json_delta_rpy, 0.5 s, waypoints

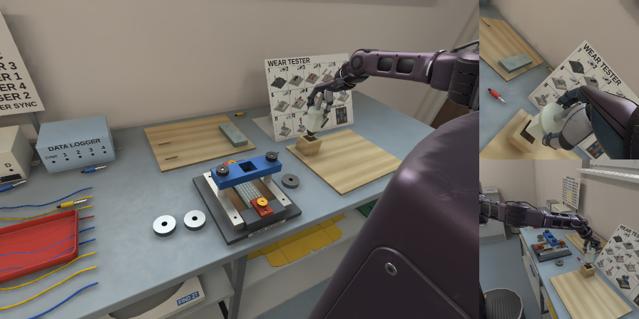R 613 -425 172, -1 -2 -100, 100 6 -1, 48, tips 13 9 105, 21 70 105, 5 69 105, -8 35 48, -18 34 43. Base. Camera 82 148 514, 69 -39 -61, -44 -90 7

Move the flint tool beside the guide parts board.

{"arm": {"position": {"x": 2.7, "y": 0.9, "z": -13.3}, "rotation": {"roll": -3.4, "pitch": 2.5, "yaw": -0.1}, "grip": 0.41, "thumb": {"thumb_x": 3.4, "thumb_y": 41.3, "thumb_z": -14.1}, "index": {"index_x": -2.9, "index_y": -23.2, "index_z": -4.9}, "middle": {"middle_x": -0.3, "middle_y": -22.0, "middle_z": -7.0}, "ring": {"ring_x": -0.1, "ring_y": 0.1, "ring_z": -0.3}, "little": {"little_x": 0.3, "little_y": 0.0, "little_z": 0.0}}, "base": {"forward": 0.0, "left": 0.1, "turn_left": 0.0}}
